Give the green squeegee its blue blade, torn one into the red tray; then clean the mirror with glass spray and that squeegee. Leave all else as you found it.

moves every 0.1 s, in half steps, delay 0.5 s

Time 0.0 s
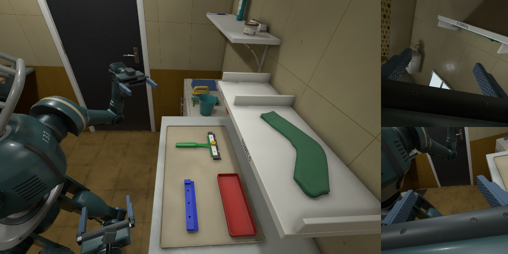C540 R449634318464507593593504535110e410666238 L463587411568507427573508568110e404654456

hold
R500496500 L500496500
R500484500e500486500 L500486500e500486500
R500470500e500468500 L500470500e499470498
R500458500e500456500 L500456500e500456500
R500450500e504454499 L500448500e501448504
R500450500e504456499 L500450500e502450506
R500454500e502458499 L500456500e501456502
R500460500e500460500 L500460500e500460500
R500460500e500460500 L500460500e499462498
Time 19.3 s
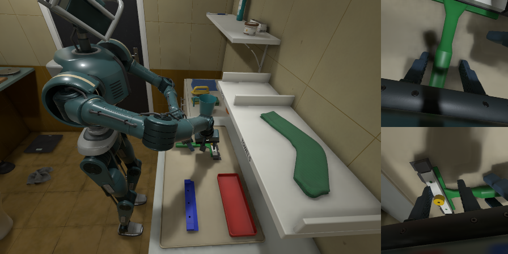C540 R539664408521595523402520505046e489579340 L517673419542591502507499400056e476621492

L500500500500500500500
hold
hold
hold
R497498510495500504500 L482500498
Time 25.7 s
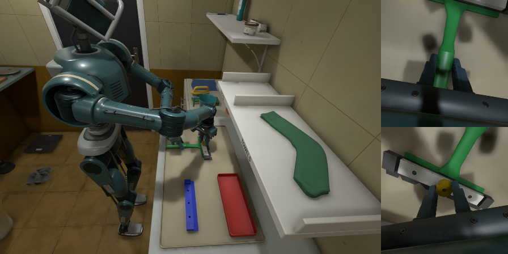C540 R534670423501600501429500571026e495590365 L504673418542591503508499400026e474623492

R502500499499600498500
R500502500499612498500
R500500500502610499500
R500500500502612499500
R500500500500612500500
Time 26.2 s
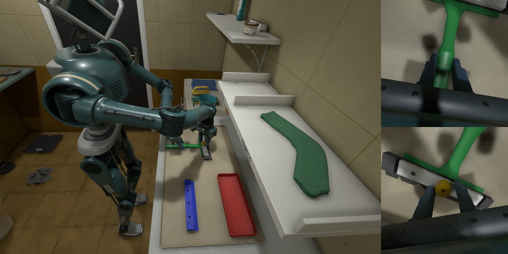C540 R534670423500600500434500575036e495589365 L504673417542591502507499400026e474623492

R500500500500610500500
R500500500500610500500
R500500500500612500500e501492504
R501500502501612497500
R500500500501612497500
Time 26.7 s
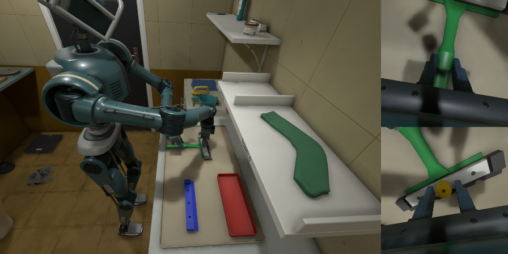C540 R534670423501600500526500597036e495589365 L504673418542591502507499400026e474623492

R499500498500612500500
R500500500500612500500
R501500502500612500500
R500500500500612500500
R500500500499612498500
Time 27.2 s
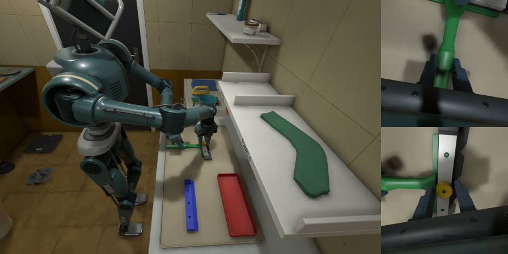C540 R534670423501600500596499528036e495588366 L504673418542591502507499400026e474623492

R500500500499612498500
R500500500500612500500e501492504
R500500500502612499500
R500500500501612497500
R499500498500612500500
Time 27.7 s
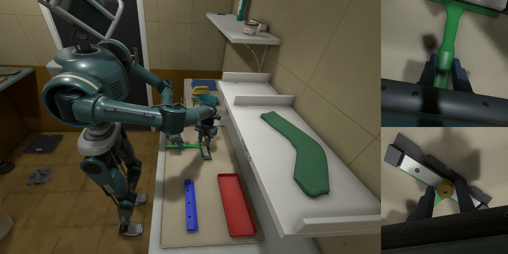C540 R534670423500600500574500432036e495588366 L504673418542591502507499400026e474623492

R500500500500612500500
R500500500500610500500
R500500500500610500500
R500500500500612500500
R500500500500612500500
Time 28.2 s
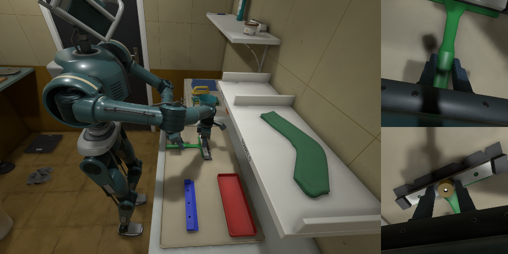C540 R534670423501600500480501402036e495586366 L504673418542591502507499400026e474624492

R500500500500612500500e500488504
R500500500499586498500
R500500500499544498500
R500502500500512500500
R500500500
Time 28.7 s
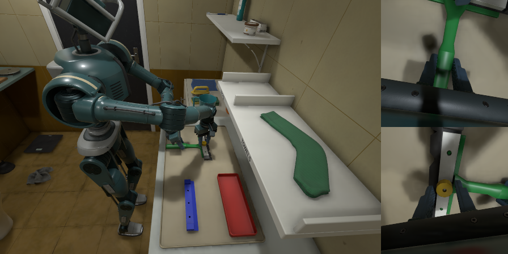C540 R534670423500600500406500466036e495585367 L504673418542591502507499400026e474624492

R500500500500500500464
hold
hold
hold
hold
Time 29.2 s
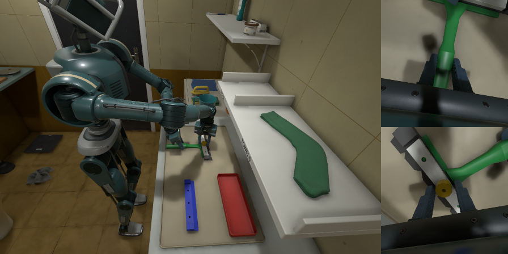C540 R534670423501600500403501526036e495584368 L504673418542591502507499400026e474623492

hold
R498500501501474502500
R498500501501432502500
R498500501501400502500
R500500500501388502500
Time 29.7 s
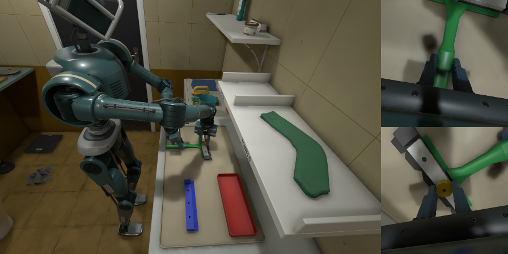C540 R534670423501600500404501526026e495584368 L504673418542591502507499400026e474623492

R500500500499386503500
R500500500498388501500
R500500500498388501500
R500500500499388503500
R501500502499390503500
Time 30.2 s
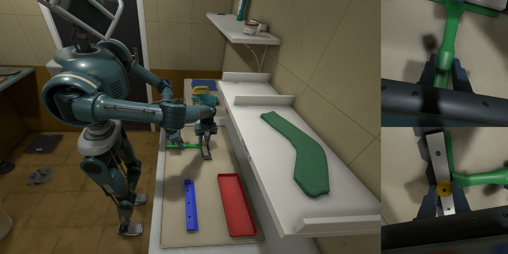C540 R534670423501600500403501474026e495584367 L504673418542591502507499400026e474623492

R501500502498388501500
R501500502498388501500
R501500502498388501500
R501500502500388500500
R501500502500388500500
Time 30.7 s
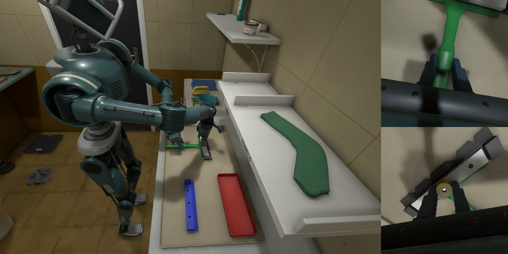C540 R534670423500600500472501404026e495586366 L504673418542591502507499400026e474623492

R501500502500386500500
R501500502500388500500
R501500502498388501500e499496503
R499500503498388501500
R499500503500388500500
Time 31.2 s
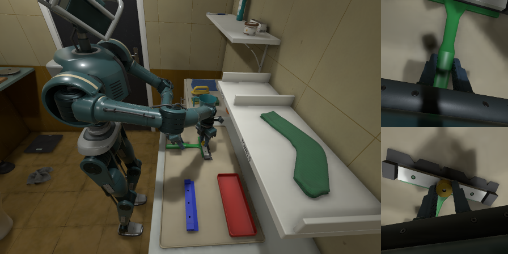C540 R534670423500600500568500427026e495588365 L504673418542591503508499400026e474623492

R499500503500388500500
R499500503500386500500
R499500503500388500500
R498500501498388501500
R498500501498388501500
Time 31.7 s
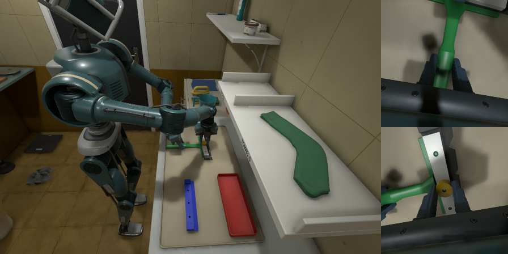C540 R534670423501600500598499520026e495588366 L504673418542591503508499400026e474623492

R498500501499388503500
R498500501499388503500
R498500501498388501500
R498500501498388501500
R498500501498412501500
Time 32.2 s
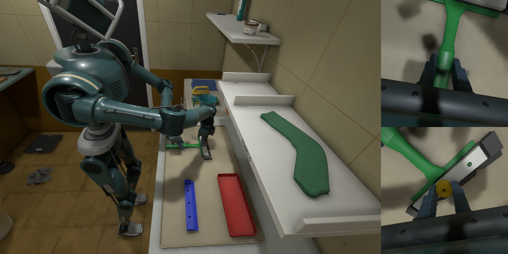C540 R535670423501600500533499594026e495589365 L504673418542591503508499400026e474623492

R500500500498456501500
hold
hold
hold
R499500498498500501510
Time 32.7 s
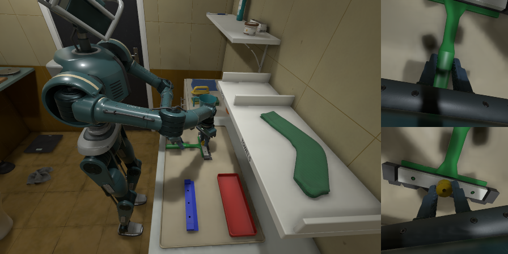C540 R534670423501600501437500578026e495590365 L504673418542591503508499400026e474623492

hold
hold
hold
R500500500499526498500e500492500
R500500500499568498500
R500500500500600500500
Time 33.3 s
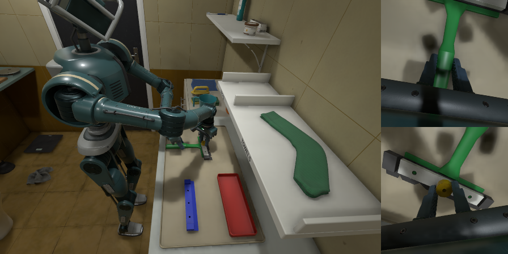C540 R534670423500600500429500570028e495590365 L504673418542591503508499400026e474623492

R500500500502612499500
R500500500502612499500
R500500500500612500500
R500500500500612500500e501494504
R501500502500612500500
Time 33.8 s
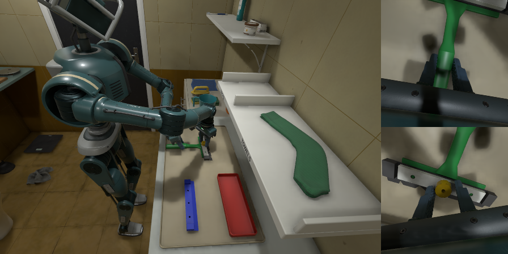C540 R534670423501600500447501585036e495589365 L504673417542591502507499400026e474623492

R501500502501612497500
R500502500499614498500
R499500498500612500500
R500500500500612500500
R500500500502612499500
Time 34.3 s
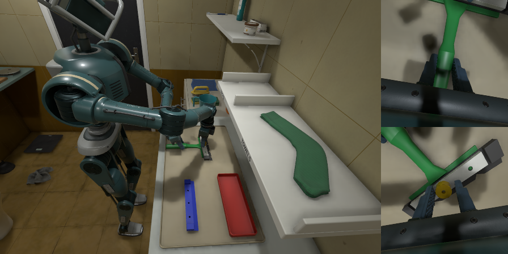C540 R534670423500600500544500590036e495589365 L504673417542591502507499400026e474623492

R500502500502610499500e500490500
R500500500500612500500
R500498500499612498500
R500500500499612498500
R500500500500612500500
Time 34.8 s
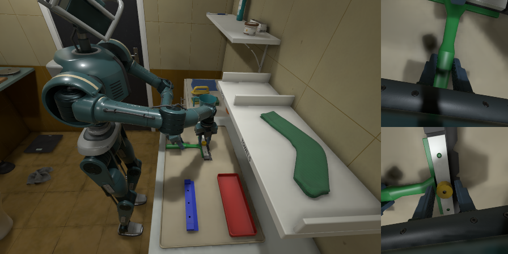C540 R534670423500600500600500507036e495588366 L504673418542591502507499400026e474623492

R500500500500612500500
R500500500500612500500
R500500500499610498500
R500500500499612498500
R500500500502612499500
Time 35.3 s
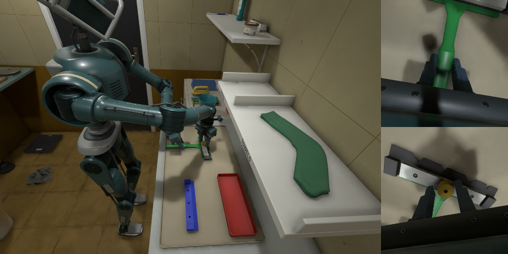C540 R534670423501600500558500419036e495587366 L504673418542591502507499400026e474623492

R500500500502612499500e500490500
R500500500500612500500
R500500500500612500500
R500500500500612500500
R500500500500612500500
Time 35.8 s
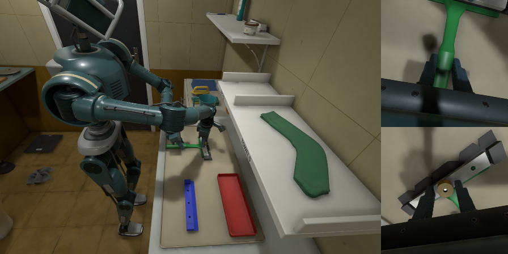C540 R534670423501600500460500408036e495586366 L504673418542591502507499400026e474623492

R500500500500588500500
R500500500500544500500
hold
hold
R500500500500500500464
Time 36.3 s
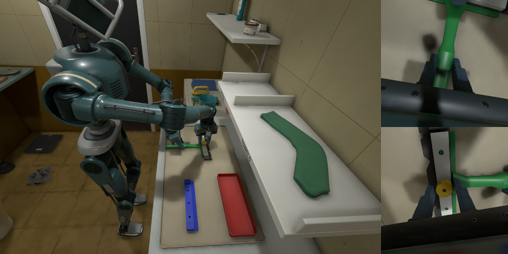C540 R534670423500600500401501486036e495585367 L504673418542591502507499400026e474623492

hold
hold
hold
hold
hold
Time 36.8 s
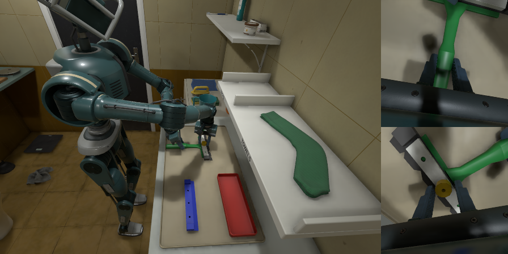C540 R534670423500600500404500526036e495584367 L504673418542591502507499400026e474623492

R500500500500474500500
R500500500500430500500
R500500500500400500500
R500500500498390501500
R500500500498390501500
R500500500500388500500
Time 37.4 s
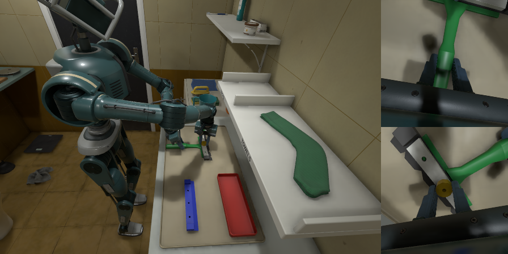C540 R534670423500600500404500527027e495584367 L504673418542591502507499400026e474623492

R500500500500388500500
R502500499498388501500
R502500499498388501500
R503500501498388501500
R503500501498388501500
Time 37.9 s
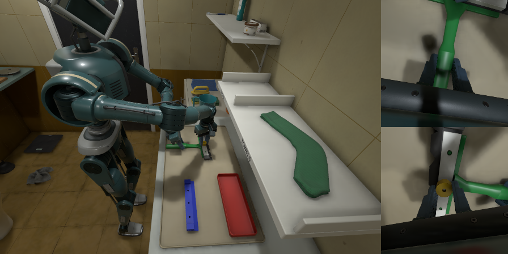C540 R534670423501600500416501446027e495586367 L504673418542591502507499400026e474623492

R501500502498388501500
R501500502498388501500
R501500502500388500500e501494502
R501500502500388500500
R501500504500388500500
